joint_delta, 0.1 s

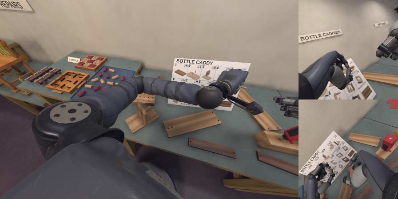R joints 53 43 -26 114 70 -84 101, 550 -134 301, 6 87 -49, 84 -31 -45, 7, tips 18 31 107, 18 63 108, 6 44 74, -10 40 66, -21 39 60. L joints 64 22 -70 117 -7 -77 86, 585 -41 280, 67 -36 -65, -71 -6 -70, 0, tips 17 -36 106, 19 -54 107, 7 -45 64, -10 -42 57, -22 -42 52. Torso joints 661. Base. Head 40 51. Camera 109 49 567, 48 41 -77, 64 -77 0

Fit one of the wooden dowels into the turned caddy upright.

R490465491509457508607499t500499500i500500500m500500500r500500500l500500499 L497501499500494502503500t500497499i501504497m500500500r500500500l500500500 B500500500 E499500
